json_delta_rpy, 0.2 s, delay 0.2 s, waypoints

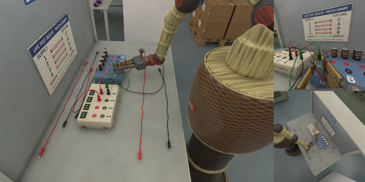R 525 -414 114, 98 19 -7, 19 -98 0, 11. Base. Camera 481 472 730, -7 -73 -68, -100 9 0

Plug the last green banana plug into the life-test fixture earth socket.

{"arm": {"position": {"x": 7.4, "y": 0.5, "z": -8.5}, "rotation": {"roll": 0.0, "pitch": -0.1, "yaw": 0.2}, "grip": 0.00}, "base": {"forward": 0.2, "left": 0.8, "turn_left": 0.0}}
